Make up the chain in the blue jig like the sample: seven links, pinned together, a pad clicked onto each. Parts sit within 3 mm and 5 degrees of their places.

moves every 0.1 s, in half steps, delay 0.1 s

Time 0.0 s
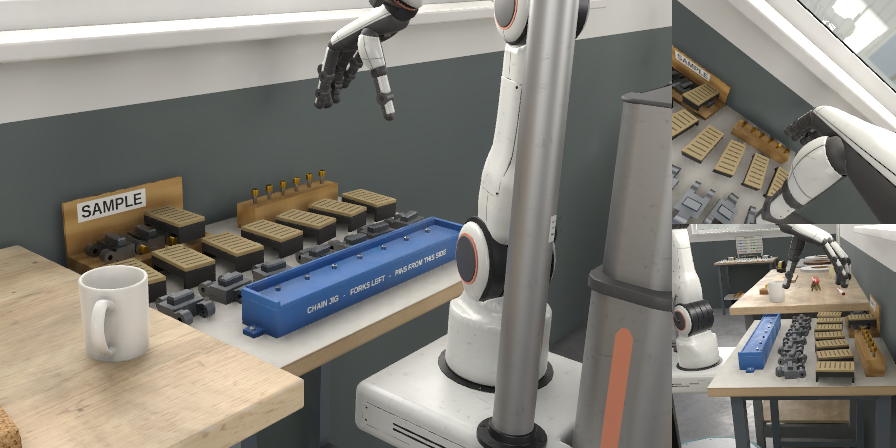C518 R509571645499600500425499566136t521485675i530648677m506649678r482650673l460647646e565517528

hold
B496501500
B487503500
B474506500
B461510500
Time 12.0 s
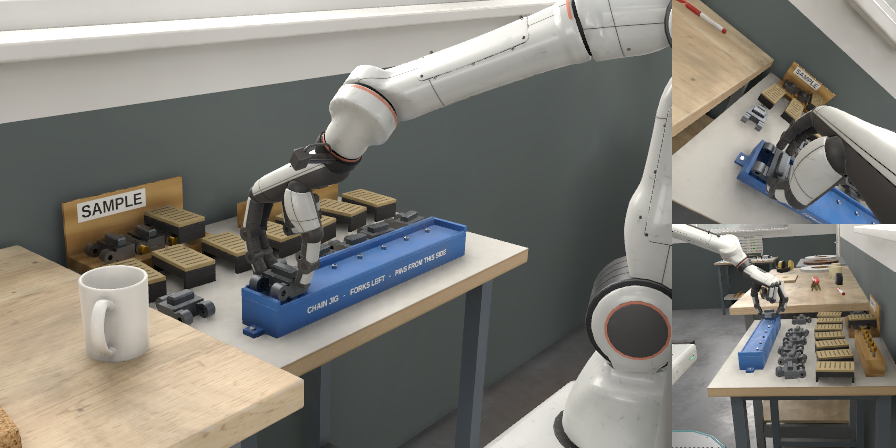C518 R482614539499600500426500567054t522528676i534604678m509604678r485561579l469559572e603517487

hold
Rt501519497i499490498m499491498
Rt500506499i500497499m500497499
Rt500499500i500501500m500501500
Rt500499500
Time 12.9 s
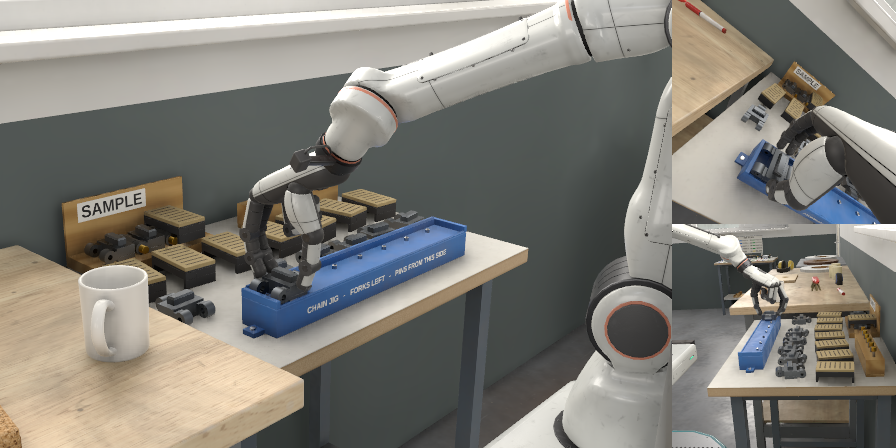C518 R482614539499600500426499567061t522525677i534607678m509607678r485561579l469559572e603517487

Rr500498509l501497507
Rt499499500r500499506l501499504
R502496500r500500504l501498507
R502478502r500500503l501499506
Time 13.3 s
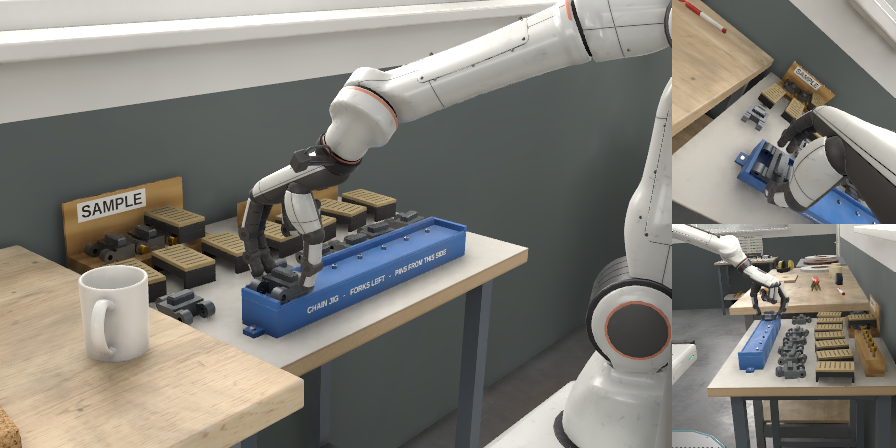C518 R482614539499600500426499567068t522521677i534611678m509611678r486558587l469557578e603517487

R504458509500504500500t500501500i500499500m500499500r500500506l501499506
R513450534500520500500t500502500r500500503l501500503
R525458561500538500500r500500503
R532478585500552500500t500501500
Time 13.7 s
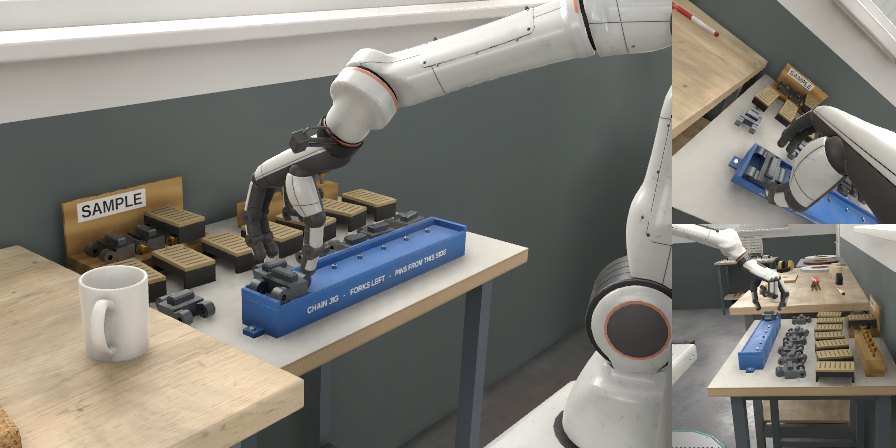C518 R484607542499600500430499572067t521522677i534610678m509611678r486557592l470555585e604517486

R536498598500560500500
R539510603500562498500
R541512603500562498500
R541512603502564498500
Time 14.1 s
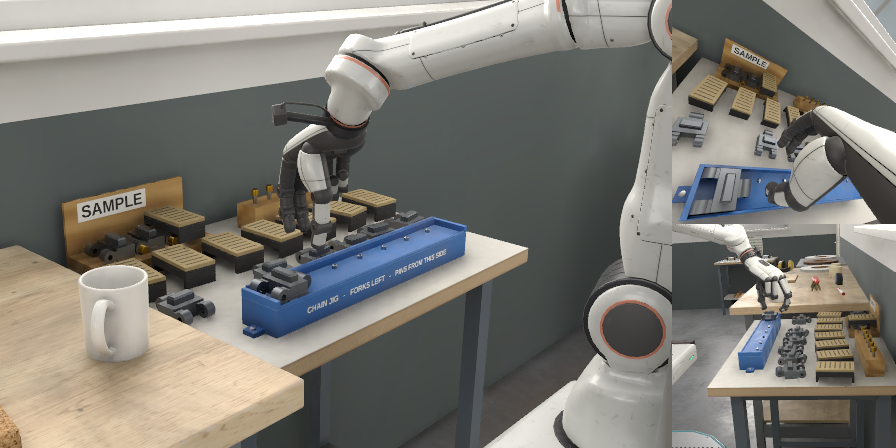C518 R491605562498600499466501594066t521523677i534610678m509610678r486557593l470556585e598517488

R539510603503564497500
R539510603503562497500
R539512603502562498500
R541512603502564498500
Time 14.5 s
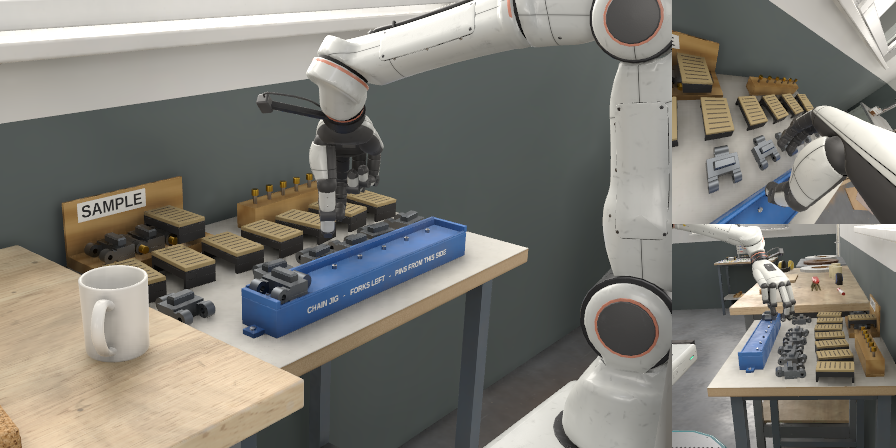C518 R500607585498600498513502599066t521523677i534610678m509610678r486557593l470556585e585518496

R539512601503562497500
R535516592503556497500
R530522576502546498500
R520532548500530498500
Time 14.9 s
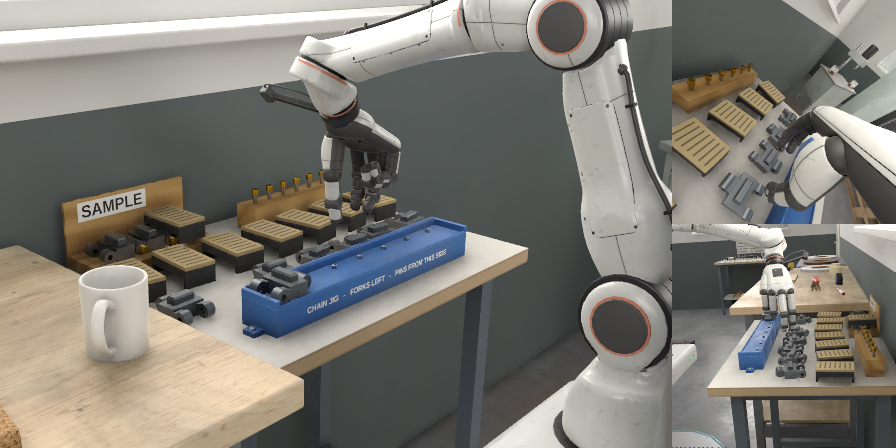C518 R508610608498600499559502581066t521523677i534610678m509610678r486557593l470556585e569524514

R510538519
R503524503502502498500
R502506498
R500498498502500500500
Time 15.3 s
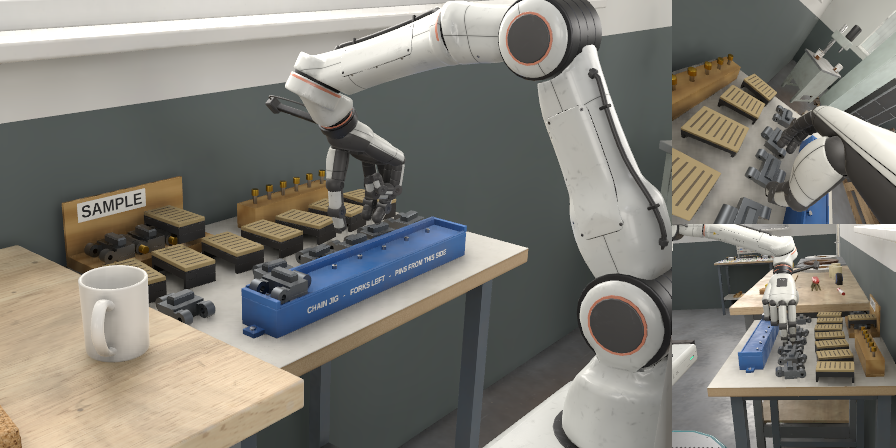C518 R510616612499600499567501575066t521523677i534610678m509610678r486557593l470556585e566526517

hold
R502502500
R502512498
R501522496500502498500
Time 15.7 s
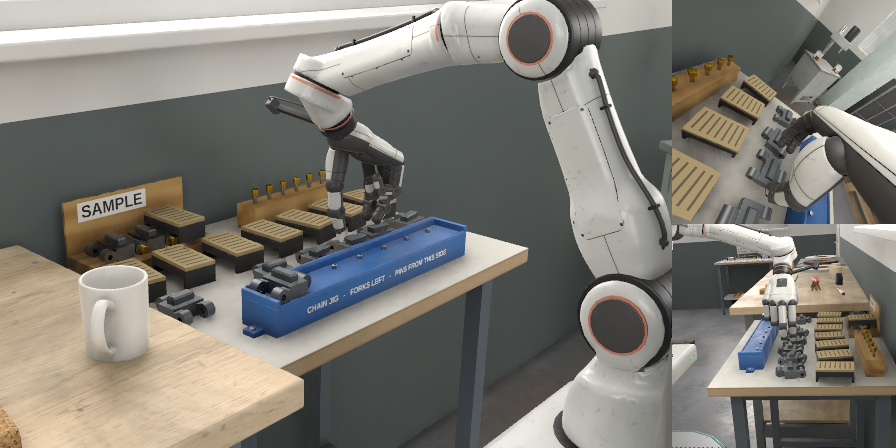C518 R510616613499600500567501575066t521523677i534610678m509610678r486557593l470556585e566526517

R500526498
R502524500t500497500i500503500m500503500
R511514507t500492500i500508500m500508500
R515502514t500489500i500511500m500511500
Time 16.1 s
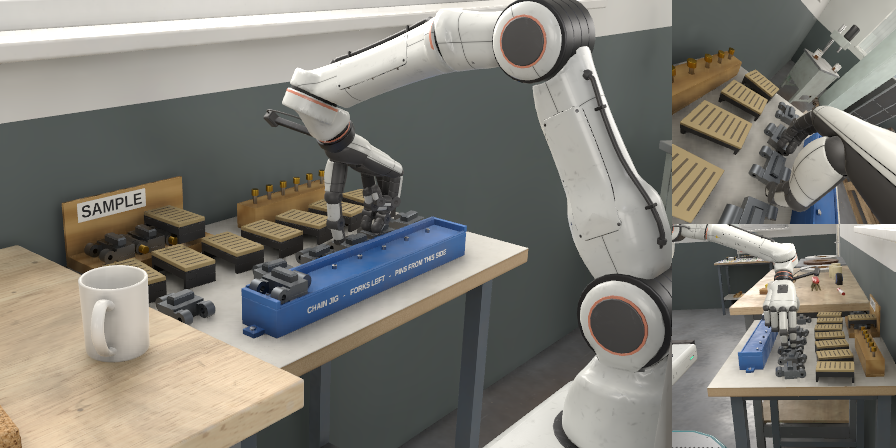C518 R510622612500600500567500574067t521522677i534611678m509611678r486557593l470556585e564527518

R512498511
R504498501t500506500i500496500m500495500
R494500490502500500500t500507500i500496500m500495500
R489500485t500506500i500496500m500495500
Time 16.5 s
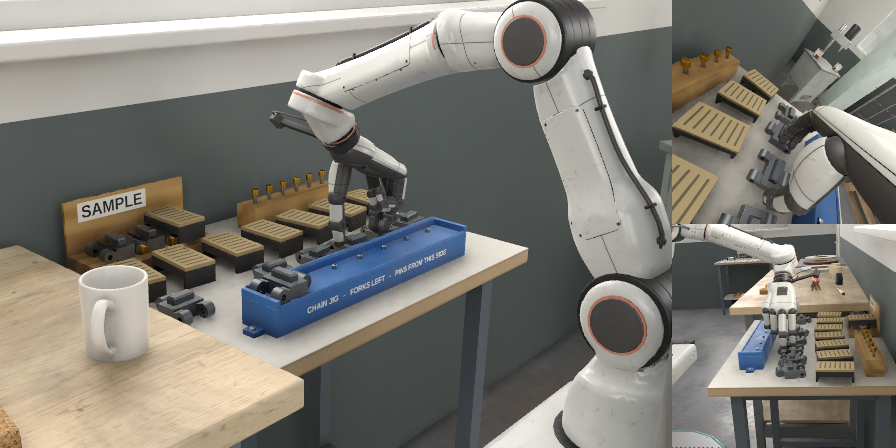C518 R512623614500600500567500574084t521514677i534619678m509620678r486557593l470556585e565527518

R492498488t500501500
R499498496t500506499i499496499m500496499r500500499l500500499
R502506498t500501500i500498500m500497500r500500501l500499500
R502512498t500504500i500497500m500497500r500499500l500500499
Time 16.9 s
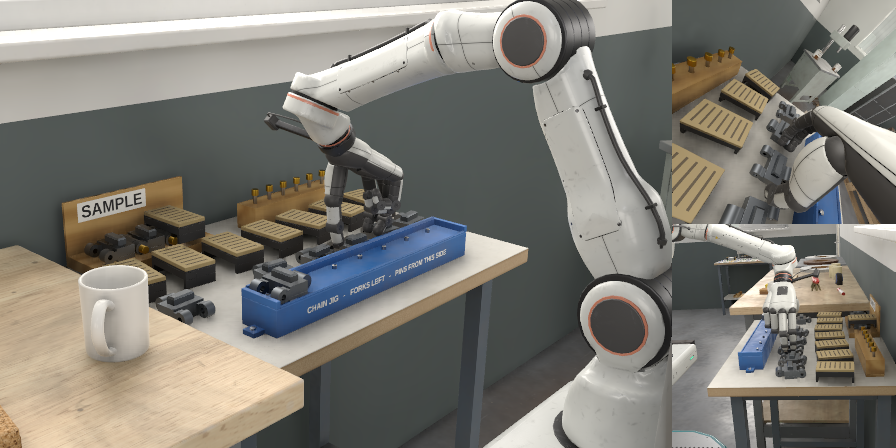C518 R510623612500600501567500574069t522522676i534613678m509613678r486557593l470556584e564527518

R502514498t500499500m500499500r500500501l501500500
R500510500t500499500i500499500
R500506500
hold
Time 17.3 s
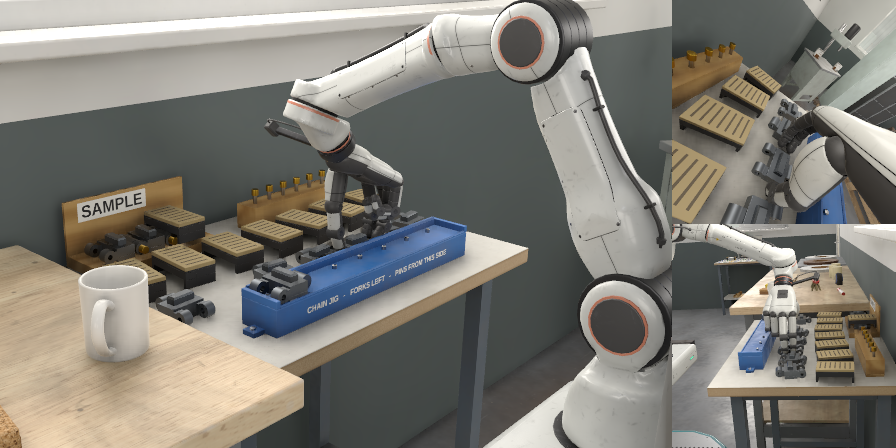C518 R510626612500600501567500574068t522522676i534612678m509611678r486557594l470555584e564528518

hold
R502498498t500503500i500497500m500497500
Rt500505500i500495500m500495500
Ri500495500m500495500
Rt500504500i500495500m500495500
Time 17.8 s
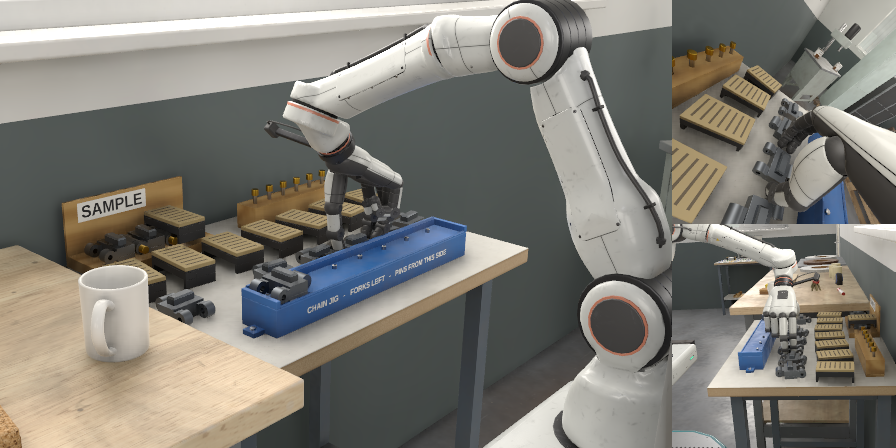C518 R510626612500600501567500574061t522525676i534608678m509608678r486557594l470555584e564528518

Rt500503500i500495500m500495500
Rt500499500i500495500m500501500
Rt500508499i499497499m500497499r500500498l500500499
Rt501518497i499493499m500493498r500500496l500500497
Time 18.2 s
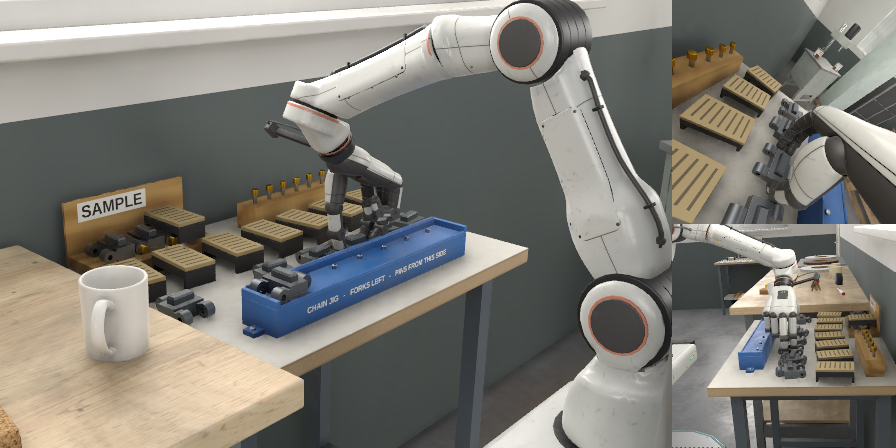C518 R510626612500600501567500574058t522525677i534604678m509605678r486557594l470555584e564528518

Rt502526495i499490498m499488497r500500496l501500496
Ri499489498r500500496l501501496
Rt502525495i499486498m499487497r500500496l501501496
Rm500487497r500500496l501501496
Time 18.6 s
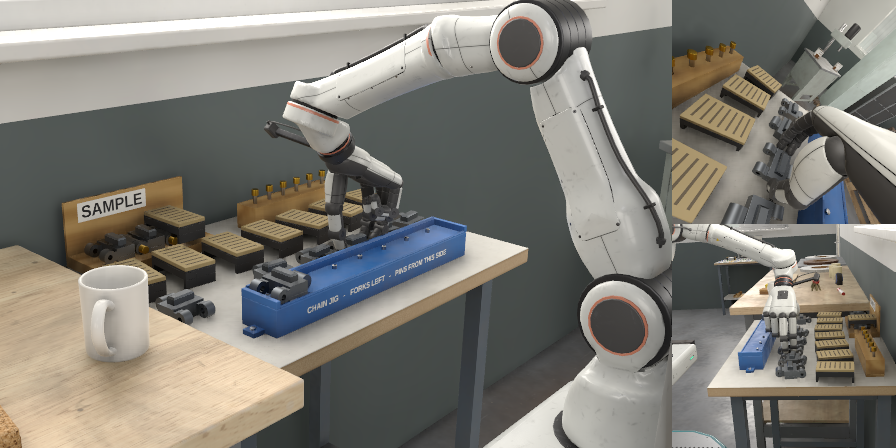C518 R510626612500600501567500574054t522528676i534604678m509604678r486557589l470556580e564528518

Rr500501496l500501497
R502494498r500501496l500501497
R502474498
R501450496500496500500i498488497r499501496l500501497
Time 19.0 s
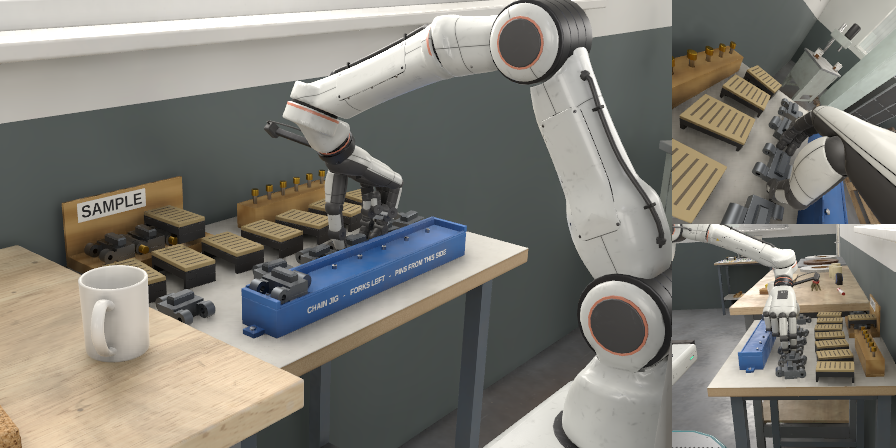C518 R510626612500600501567500574054t522528676i534603678m509604678r486558584l470557576e564528518

R495430478500484500500
R489426457500468500500
R482442433500452500500r500502499l500501499
R478464415500440500500
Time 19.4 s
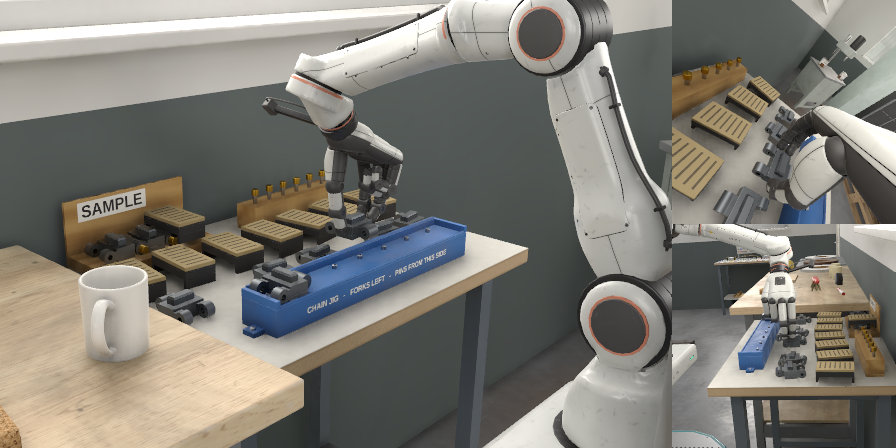C518 R509613608500600501557500582054t522528676i533603678m509603678r486558581l469558573e570523512

R477478409500434500500
R477480409498434502500r499502499
R477480411498436502500
R477480411498434502500
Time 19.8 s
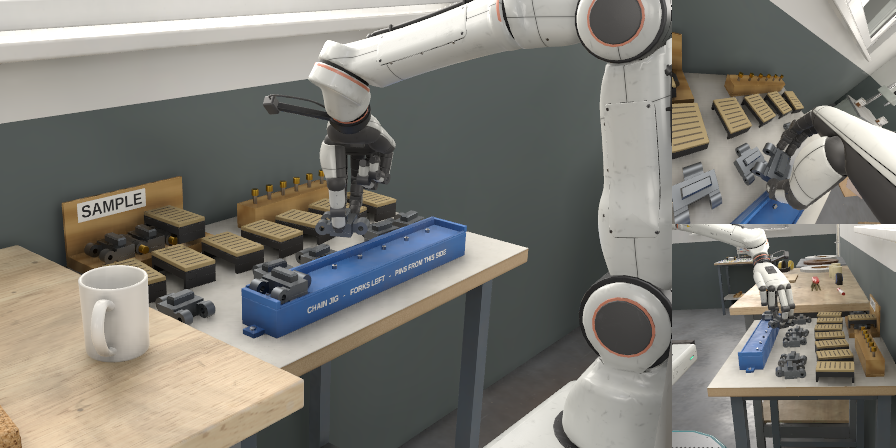C518 R503607586500600501507499600054t522528676i533603678m509603678r486561580l469559572e589517494

R477478409498434502500
R477478409498434502500
R475480410498434502500
R476484413498434502500
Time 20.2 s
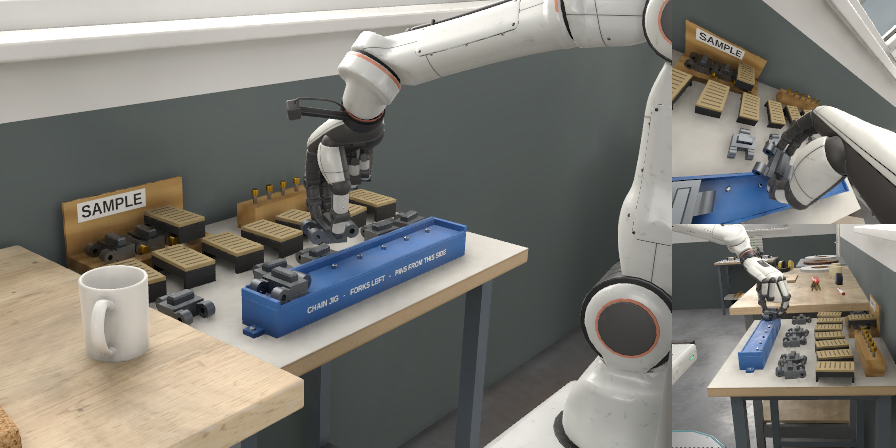C518 R497603567500600501458499591054t522528676i533603678m509603678r485561579l469559572e603517485

R480494424497444503500
R485508439497456503500
R491528467496474501500
R496538489
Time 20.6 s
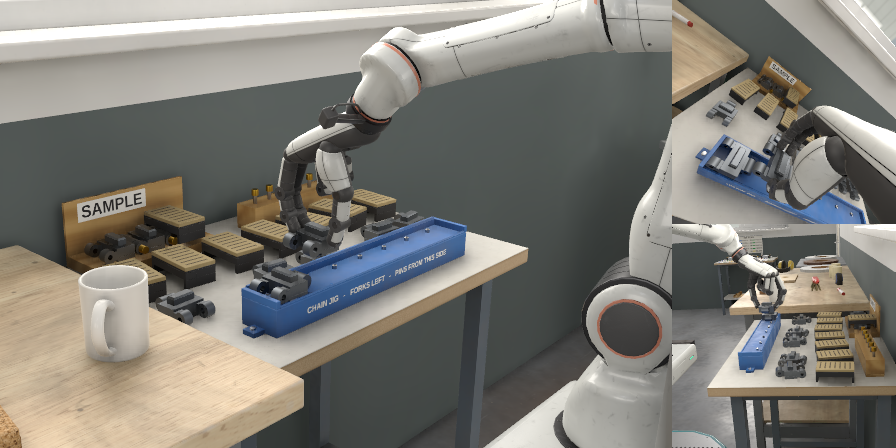C518 R493603552500600502426498568054t522528676i533603678m509603678r485561579l469559572e608518482

R500528500
hold
R502498500500500502500
hold
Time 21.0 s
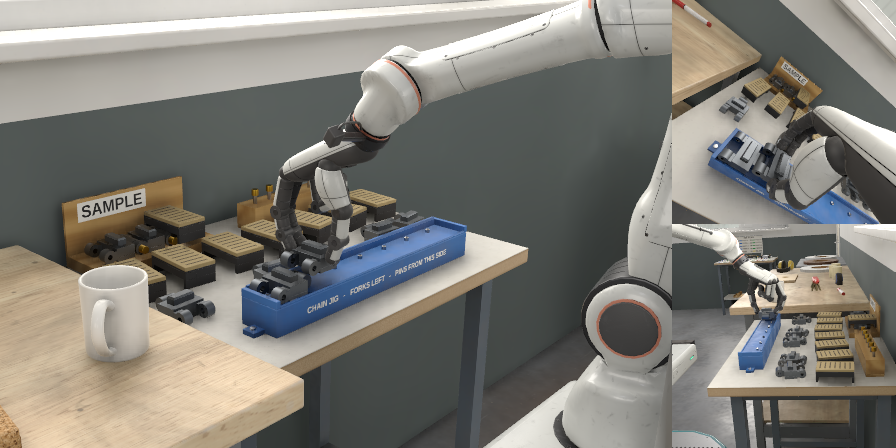C518 R493608551499600500425499567054t522528676i533603678m509603678r485561579l469559572e608518482

hold
R500510500
R500522500
R500528500
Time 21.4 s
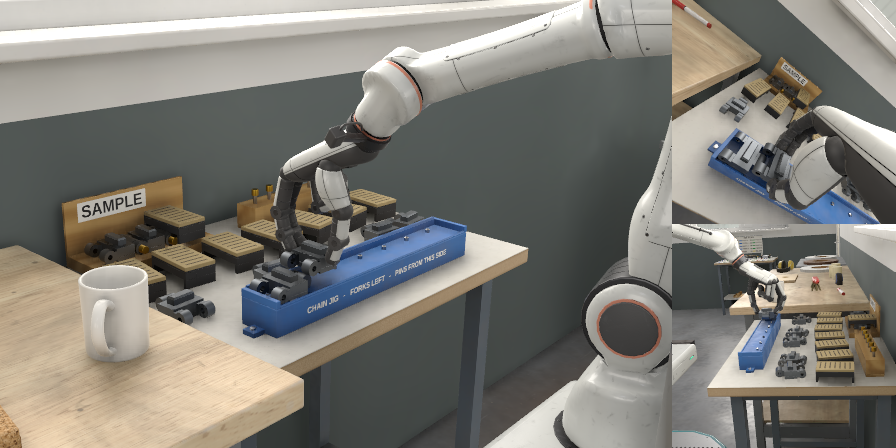C518 R493609551499600501425499566054t522528676i533603678m509603678r485561579l469559572e607518482

R500524500
R502514500
hold
hold
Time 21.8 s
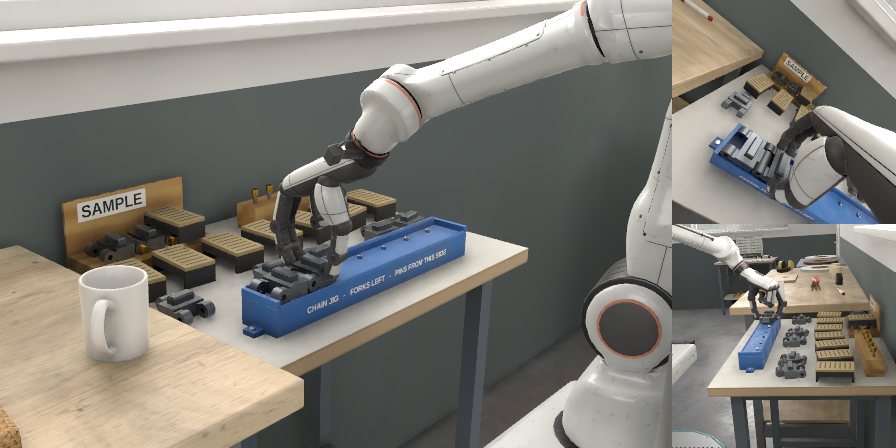C518 R492614551499600501425499566054t522528676i533603678m509603678r485561579l469559572e606518483

Rt500513498i500494499m500494499
Rt500499500i500499500m500499500
Ri500501500m500501500
Rt500499500i500502500m500502500
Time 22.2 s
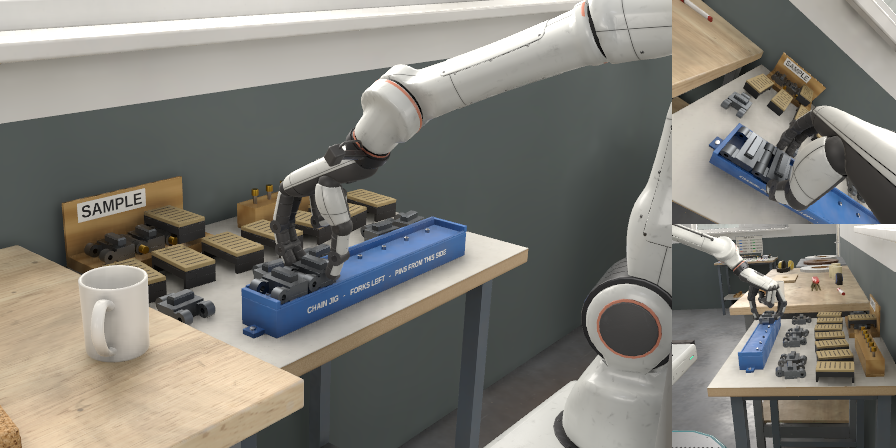C518 R492614551499600501425499566057t521525677i533603678m509603678r485561579l469559572e606518483

Rt500499500i500503500m500503500
Rt500498500i500503500m500503500
R500500500500498500500t500496500i500505500m500506500r500497504l501498504
Rt500497500r501496505l500498504
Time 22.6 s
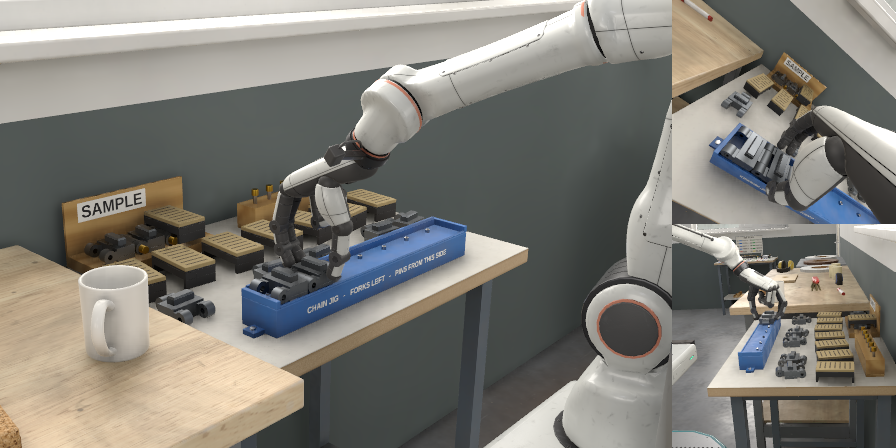C518 R492614551499600501425499566062t521524677i533607678m509607678r485561580l469559572e606518483

R502500500500500500500i500503500r500498508l501497508
Rr500499505l500499505
R500486500r500500504l501500504
R498464500500498500500r500500503l501500502
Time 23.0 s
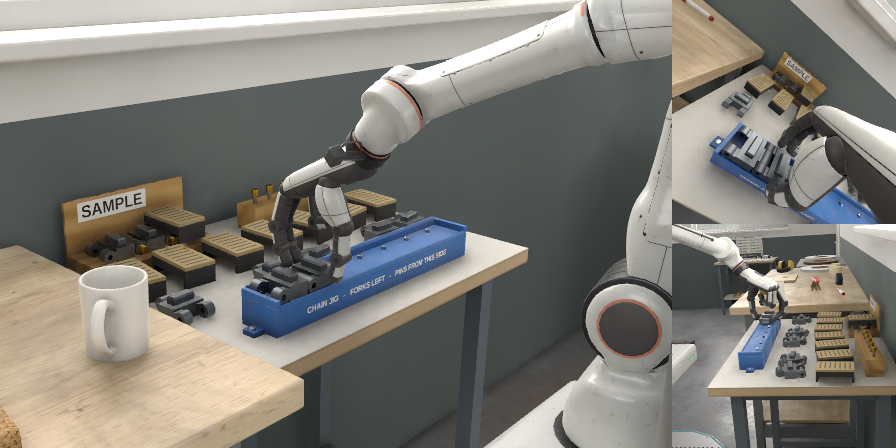C518 R493614551499600501425499566068t521521677i533611678m509611678r486557588l469556580e606518483

R488452499500488500500i500501500r500500503l501500502
R472454496500472500500r500500503l500500502
R459470493500460500500r500500503l500500502
R449488491500452500500
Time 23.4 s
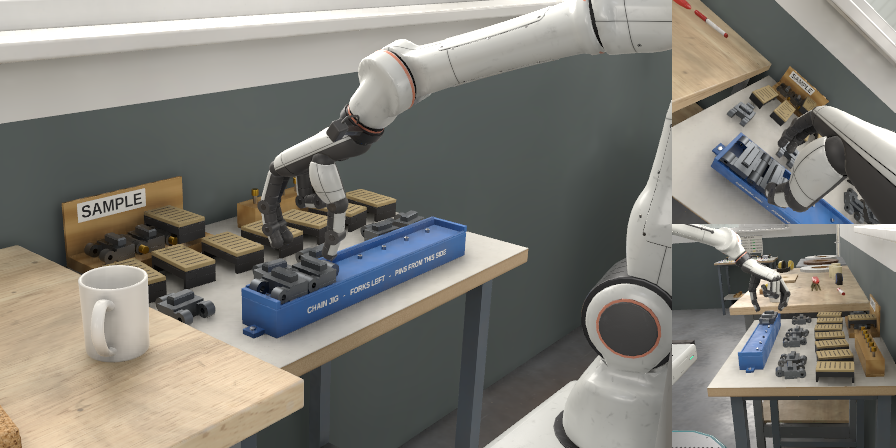C518 R487604550499600501414499551069t521521677i533611678m509611678r486557592l469556583e604517484

R444502492498448500500l501499501
R444508492498446500500
R443508489498446502500
R439508488498442502500
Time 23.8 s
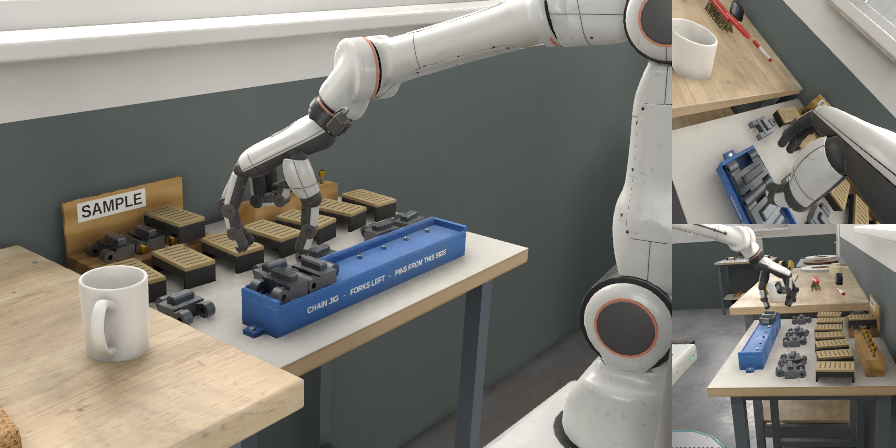C518 R476605548501600501402500517069t521521677i533612678m509611678r486557593l470555584e594517490

R435510490498438502500
R433512489497436503500
R431510487497434503500
R431510487498434502500
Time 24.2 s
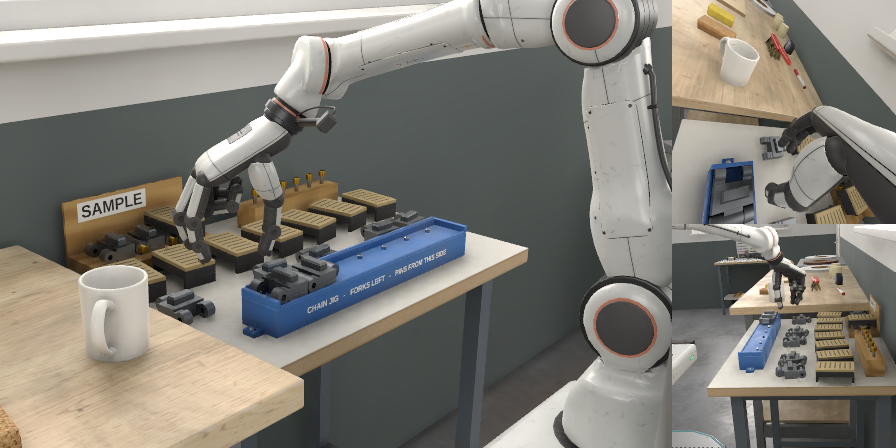C518 R461607546500600501404500470069t521521677i533612678m509611678r486557593l470555584e578519502

R431512487498436500500
R437516488496442499500
R447518490496448499500
R467526493498464502500
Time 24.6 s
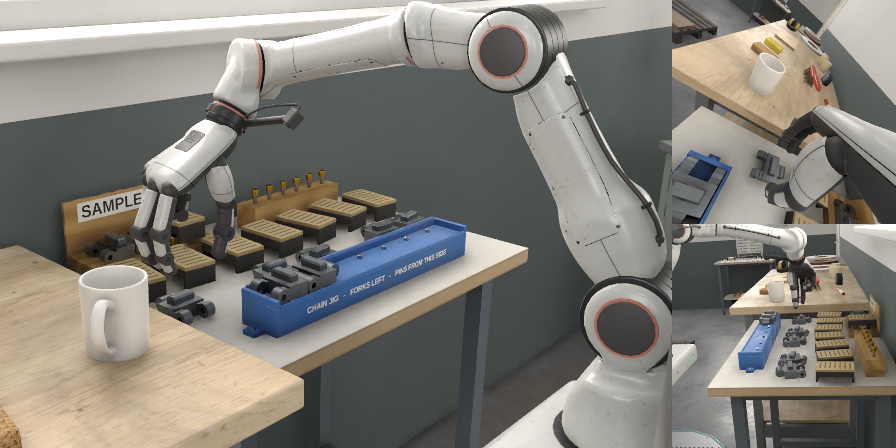C518 R445610543500600500432500427069t521521677i533612678m509611678r486557593l470555584e552533517

R482536496500482502500
R496528499
R502512500
hold
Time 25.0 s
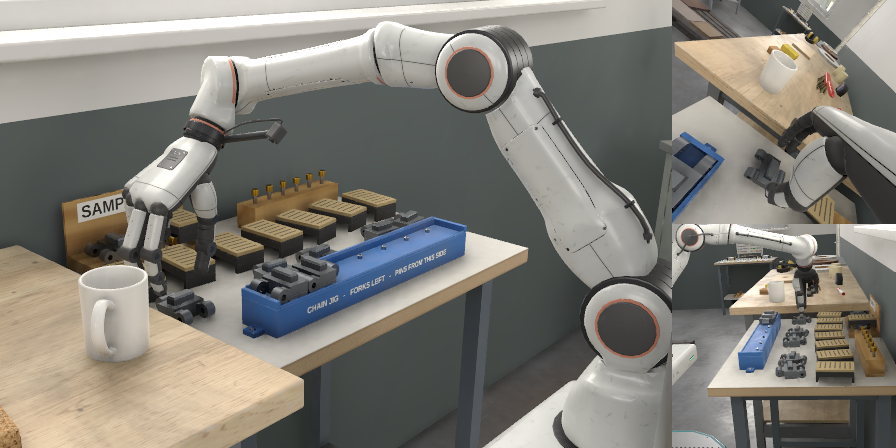C518 R443616542499600500438500422069t521521677i533612678m509611678r486557593l470555584e547537519

hold
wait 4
R504498499
hold
hold
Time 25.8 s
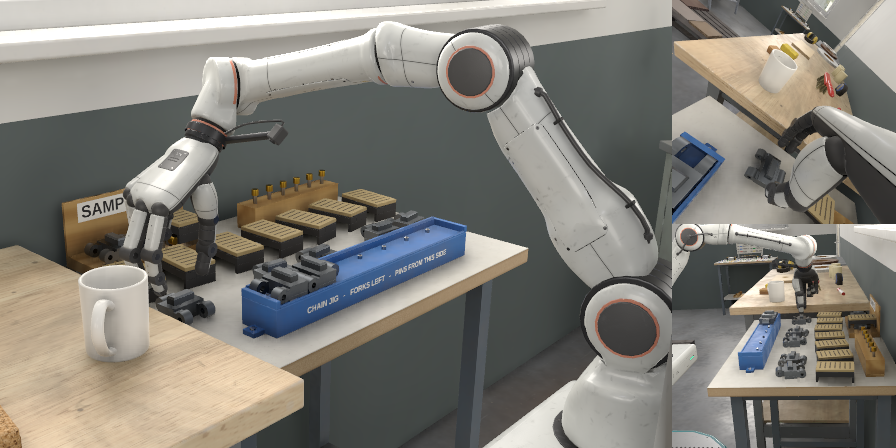C518 R443616542499600500437500422069t521521677i533612678m509611678r486557593l470555584e548536519

R502510498
R504522499
R504530501
R502530500
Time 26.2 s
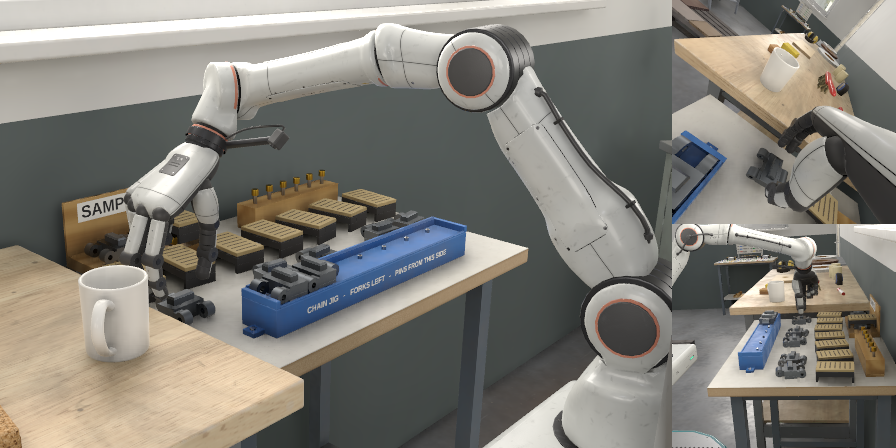C518 R443619542499600500437500422069t521521677i533612678m509611678r486557593l470555584e547537519

R502530500
R502524498
R504512501
R504502501500498502500
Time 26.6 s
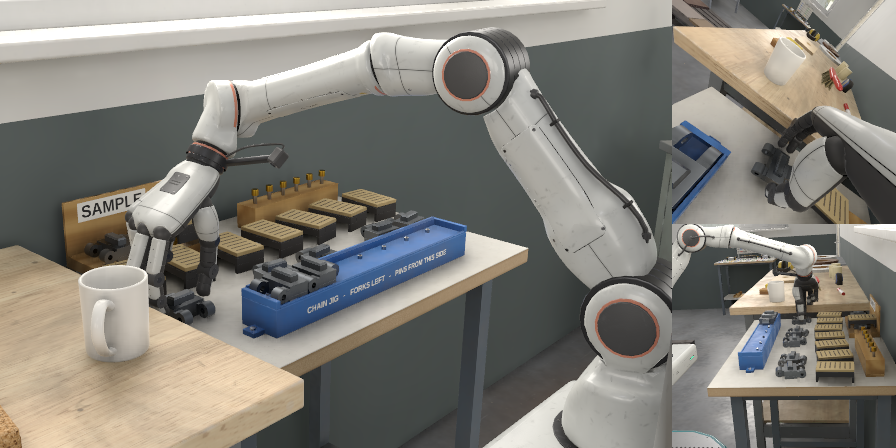C518 R443625542499600500437500422069t521521677i533612678m509611678r486557593l470555584e546537519

hold
R502498500500500500500t500503500i500497500m500498500
Rt500505500i500495500m500495500
Rt500505500i500495500
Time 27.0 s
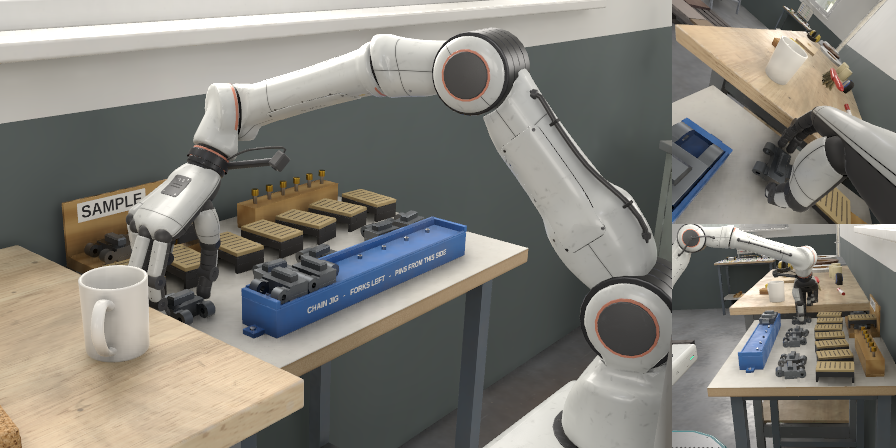C518 R443626542499600500438499422066t521523677i533610678m509610678r486557593l470555584e546538520

Rt500504500i500495500m500495500
Rt500504500i500495500m500495500
Rt500499500i500499500m500500501
Rt500508499i500497499m500497499r500500499l500500499
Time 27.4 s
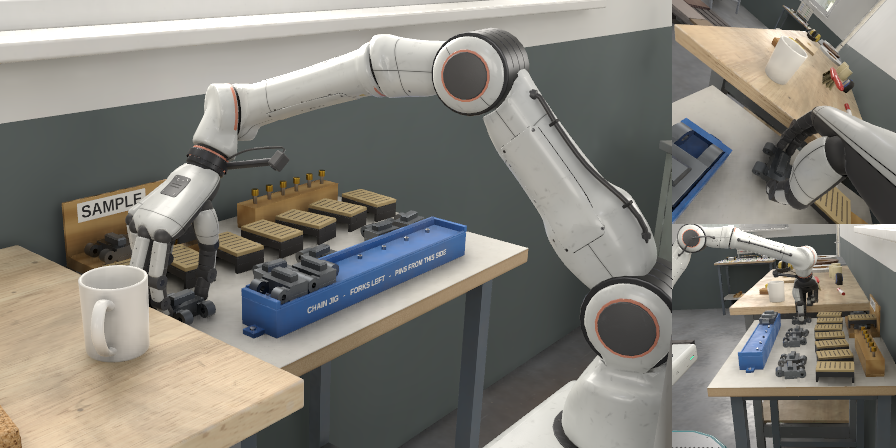C518 R443626542499600500438499422058t521525677i534605678m509605678r486557593l470555584e546538520

Rt501519497i499492499m500493498r500500496l501501496
Rt502526495i499488498m499489497
Rm499489497r500500496l501501496
Rt502526494i499486497m499487496r500500496l501501497
Rr500501496l501501497
